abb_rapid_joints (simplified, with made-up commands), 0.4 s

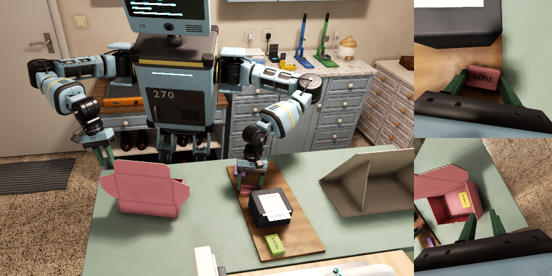R joints 118 49 -103 110 92 -62 66, 495 -174 147, 21 29 -93, -5 -95 -30, 30. L joints 114 71 -118 121 66 -60 58, 438 352 33, 30 0 -96, 2 -100 1, 69. Torso joints 476. Base. Camera 1316 277 870, -81 -9 -57, -12 99 2
T_ROB_R: MoveAbsJ [117.9,48.9,-103.1,110.4,92.3,-62.4,65.8], v10, fine, tool0;
T_ROB_R: g_MoveTo 30.1;
T_ROB_L: MoveAbsJ [113.7,70.7,-117.6,120.6,65.5,-60.4,58.5], v10, fine, tool0;
T_ROB_L: g_MoveTo 69.5;
Set_torso [476.2];
Set_base [0.0,0.0,0.0];

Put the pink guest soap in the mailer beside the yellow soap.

T_ROB_R: MoveAbsJ [117.8,48.9,-103.1,110.3,92.3,-62.3,65.7], v10, fine, tool0;
T_ROB_L: MoveAbsJ [118.8,66.3,-117.1,122.0,69.9,-64.5,62.0], v150, fine, tool0;
T_ROB_L: g_MoveTo 66.0;
Set_base [0.0,0.1,0.0];
